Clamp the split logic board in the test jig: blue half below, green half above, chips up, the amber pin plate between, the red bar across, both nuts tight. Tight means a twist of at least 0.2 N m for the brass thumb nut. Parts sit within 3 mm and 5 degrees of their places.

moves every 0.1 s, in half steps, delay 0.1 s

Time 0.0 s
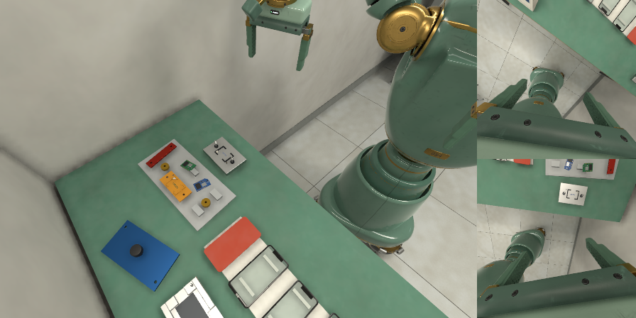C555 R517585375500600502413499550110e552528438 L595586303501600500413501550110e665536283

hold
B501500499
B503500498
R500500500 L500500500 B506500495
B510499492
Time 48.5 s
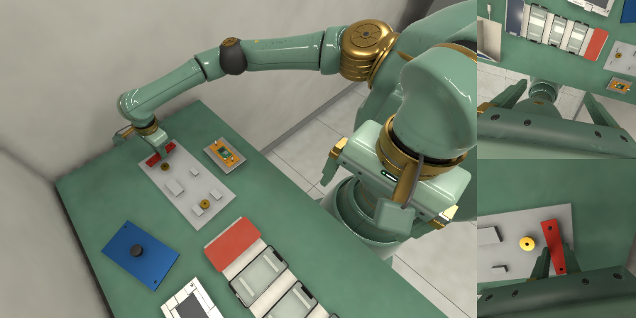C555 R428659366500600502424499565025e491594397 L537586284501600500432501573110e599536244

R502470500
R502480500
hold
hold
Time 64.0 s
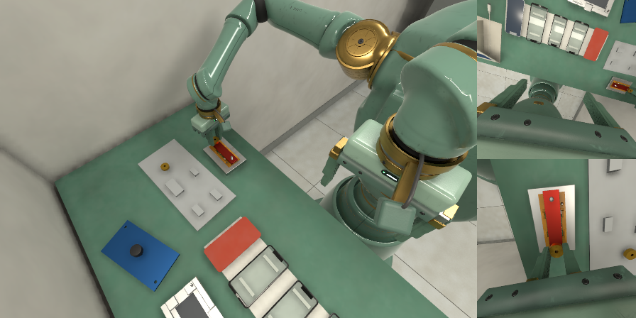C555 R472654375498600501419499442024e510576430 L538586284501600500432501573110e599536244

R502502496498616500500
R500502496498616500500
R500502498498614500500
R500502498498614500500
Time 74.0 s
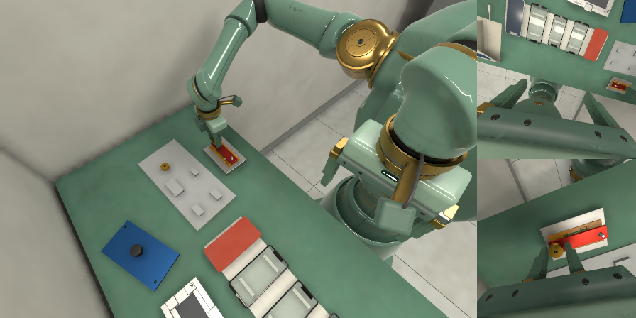C555 R470654373499600498572499431032e509577430 L538586284501600500432501573110e599536244

R502498500500424500483
R502498500500472500500
R502500498500522500500
R502500498500570500500e500506502
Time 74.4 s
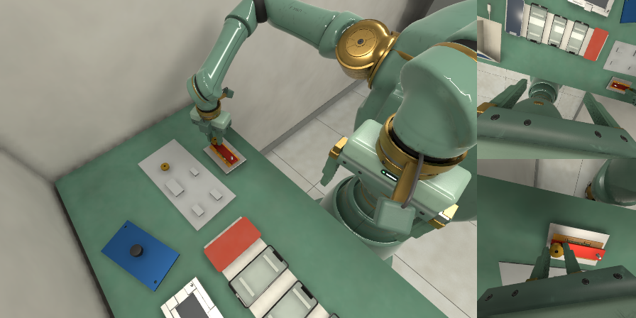C555 R470654372500600498587499450025e510576430 L537586284501600500432501573110e599536244

R502500500498604500500
R502500500498618500500
R502500498500620500500
R502498498500620500500
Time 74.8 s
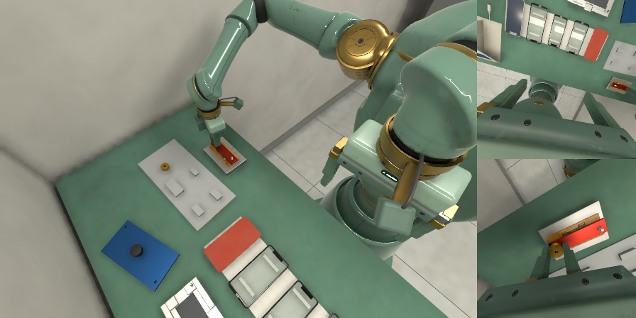C555 R470654374498600499523499403025e510577430 L538586284501600500431501573110e599536244

R502498498500620500500
R502498498500620500500
R502500498498620500500
R502500498498620500500
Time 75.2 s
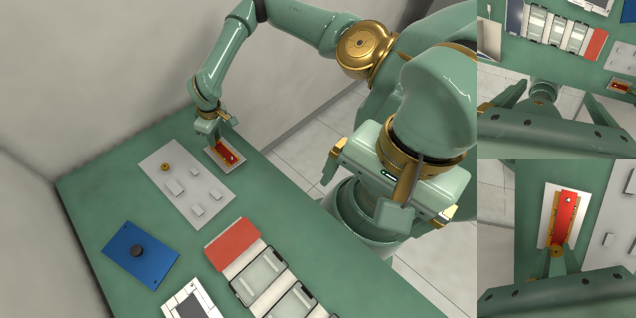C555 R472654375498600501438499421025e510576430 L537586284501600500432501573110e599536244

R502500498500618500500
R502500498500618500500e500504502
R502500498498620500500
R502500498498620500500
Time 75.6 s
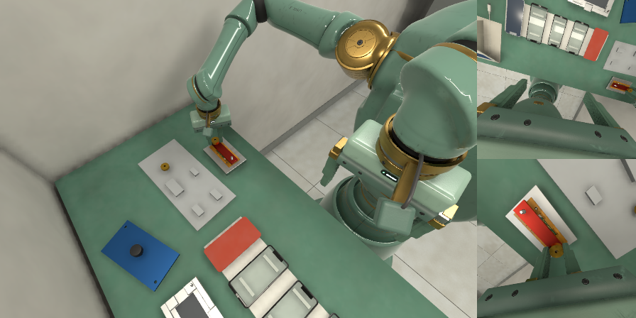C555 R473654374499600502400499498025e510576430 L537586284501600500432501573110e599536244

R502500498500620500500
R502500498500620500500
R502500498498620500500
R500500498498618500500
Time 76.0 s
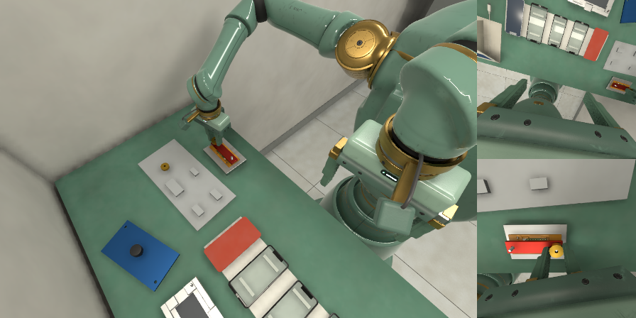C555 R474654372501600502436499577025e510576430 L538586284501600500432501573110e599536244

R500500498500618500500
R500500498500620500500
R500500498500620500500e500506502
R500500498498620500500
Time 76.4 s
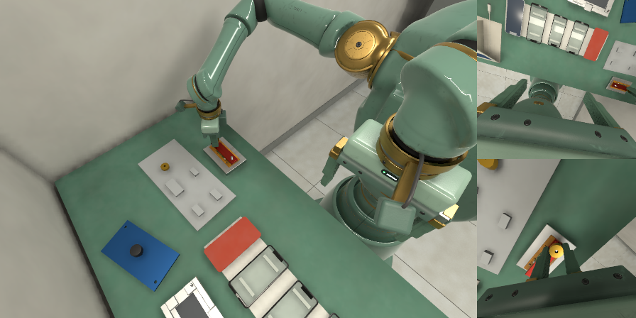C555 R473654371502600501520499598025e509576430 L538586284501600500432501573110e599536244

R500500498498620500500
R500500498500620500500
R500500498500610502500
R502500498500570502500
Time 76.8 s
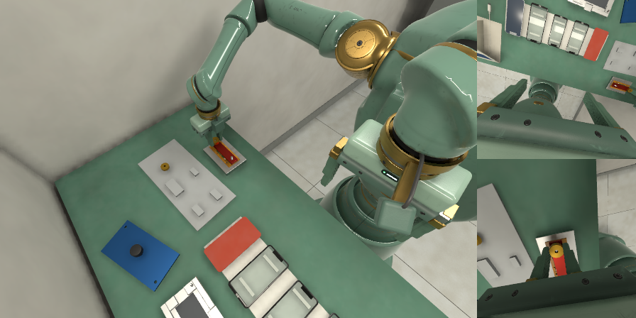C555 R471654371502600499587499549025e509576430 L538586284501600500432501573110e599536244

hold
R502500498498504500500
hold
hold
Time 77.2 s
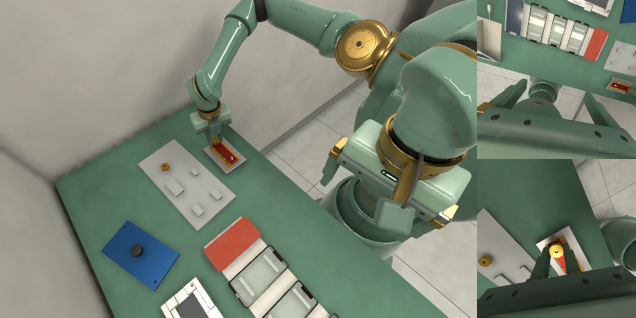C555 R471654371501600499593499538025e509576430 L538586284501600500432501573110e599536244

R500500500500464500514
R500500500500428500507
R500500500500402500500
R500498500500388500500
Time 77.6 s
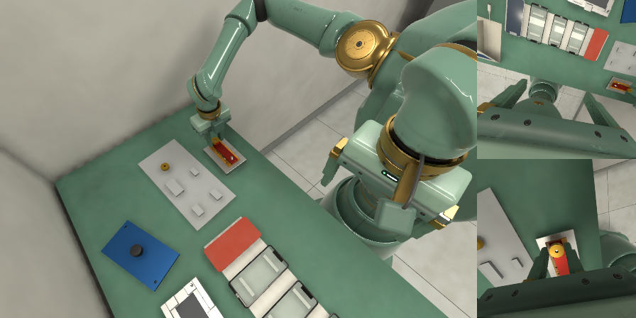C555 R472654371502600499567499575032e509576430 L538586284501600500431501573110e599536244

R500498500500382500500
R502498500500380500500
R502500500500380500500
R500498502500380500500
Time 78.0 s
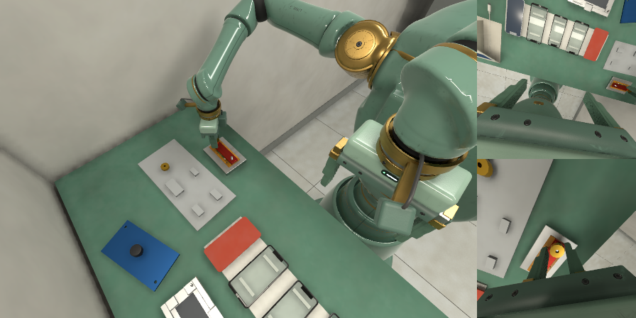C555 R473654371502600501484499599032e509576430 L538586284501600500431501573110e599536244

R500498502500382500500e502508504
R502498500500382500500
R500500498500380500500
R502500500500380500500
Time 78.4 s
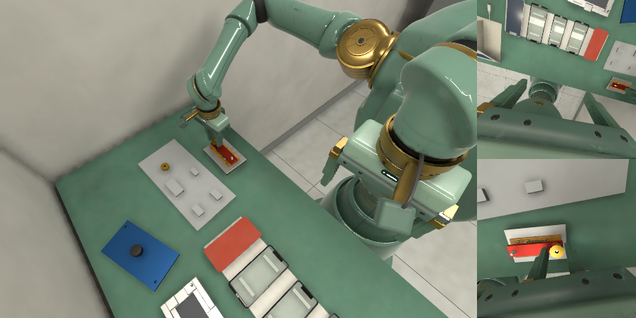C555 R474654373500600502413499550032e510577430 L538586284501600500432501573110e599536244

R500498500500380500500
R502498500500380502500
R502500502500380502500
R500500502500382500500
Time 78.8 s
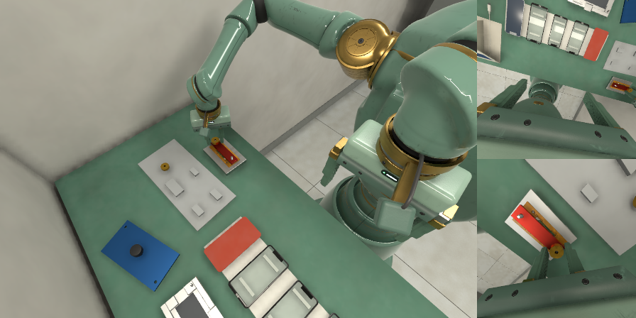C555 R473654374498600501407499463032e510576430 L538586284501600500432501573110e599536244

R500500500500382500500
R500498500500380500500
R500498500500380502500
R502498500500380502500
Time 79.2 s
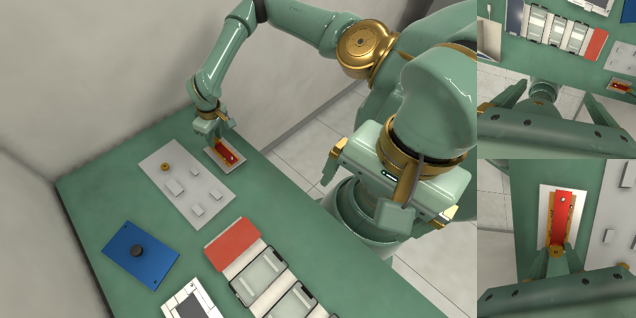C555 R471654374498600499470499405032e510577430 L538586284501600500432501573110e599536244

R502500500500380500500
R500500500500382500500
R500498500500382500500
R502498500500384500500
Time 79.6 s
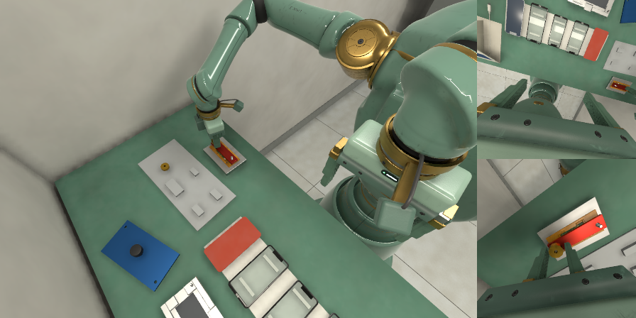C555 R470654373499600498555499417032e509577430 L537586284501600500432501573110e599536244

R502498500500398500500
R500500500500424500483
R500500500500472500500
R502500500500522500500e502506504
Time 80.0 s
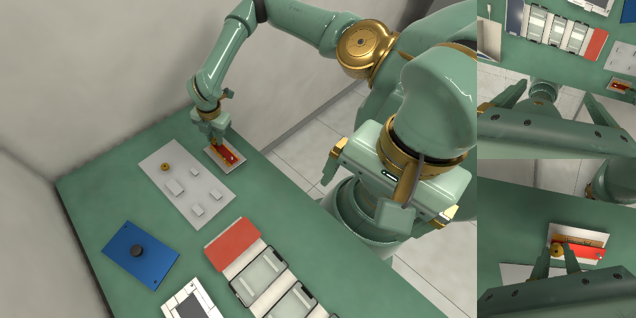C555 R470654372500600498590499456026e509577430 L538586284501600500432501573110e599536244

R502500500500570500500
R502500500500602500500
R502500500500618500500
R502500500500620500500
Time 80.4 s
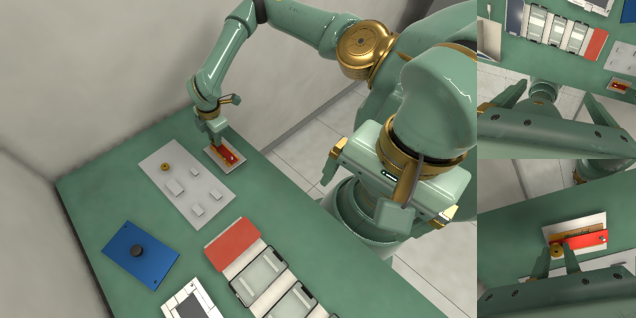C555 R470654374499600499543499410026e510577430 L537586284501600500432501573110e599536244

R502500498500620500500
R502500498500620500500
R502500498500620500500
R502500498500618500500
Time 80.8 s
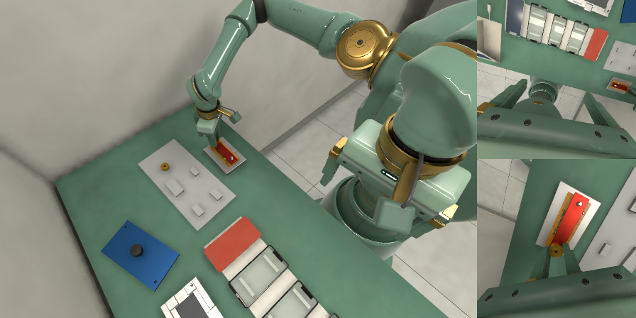C555 R471654375498600500457499410026e510577430 L537586284501600500432501573110e599536244

R502500498500618500500
R502500498500620500500
R502500498500620500500
R502500498500620500500e500506502
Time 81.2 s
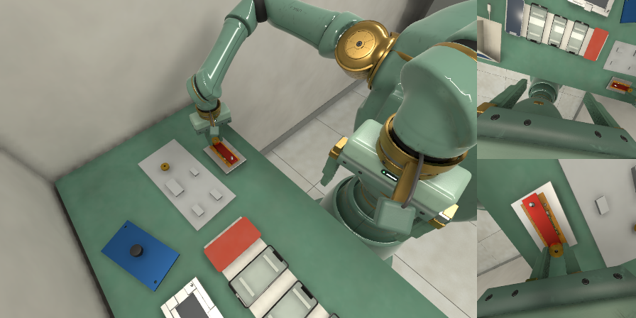C555 R473654374499600502403499476026e509576430 L538586284501600500432501573110e599536244

R502500496500620500500
R500500496500620502500
R500500496500618502500
R500500498498618502500
